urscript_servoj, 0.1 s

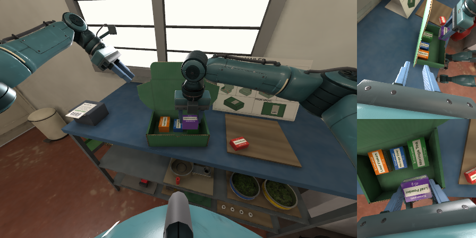R joints 97 22 -87 96 89 -93 75, 473 -45 942, 15 -1 -99, -1 -100 0, 58. L joints 102 33 -86 46 129 -93 -70, 601 198 1058, 0 -64 -76, -100 0 0, 32. Torso joints 309. Base. Head 0 40. Camera 114 0 1247, 77 0 -64, 0 -100 0
servoj([1.6882, 0.3808, -1.5187, 1.6718, 1.5448, -1.6207, 1.3024]) # right
rq_move(120) # right
servoj([1.7785, 0.5756, -1.4977, 0.8071, 2.2480, -1.6212, -1.2256]) # left
rq_move(181) # left
set_torso([0.309])
set_base([0.000, 0.000, 0.0000])
set_head([-0.0008, 0.6997])

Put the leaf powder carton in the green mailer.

servoj([1.6337, 0.3864, -1.5484, 1.6868, 1.4904, -1.5769, 1.3107]) # right
rq_move(147) # right
servoj([1.7781, 0.5737, -1.4980, 0.8041, 2.2478, -1.6218, -1.2264]) # left
set_base([0.000, 0.000, 0.0002])
